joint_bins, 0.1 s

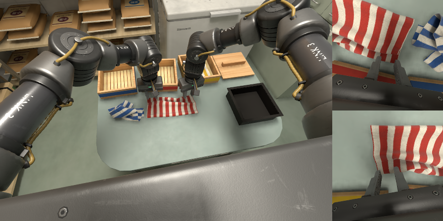R joints 89 19 -127 86 -53 2 -32, 541 -206 35, 0 0 -100, -17 99 0, 31. L joints 84 -14 -124 52 -60 14 -22, 564 -22 38, 0 0 -100, 7 100 0, 32. Torso joints 799. Camera 115 -12 677, 48 -9 -87, -18 -98 0

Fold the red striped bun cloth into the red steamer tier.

127 128 128 126 129 128 127 72 126 127 127 124 129 129 125 74 128
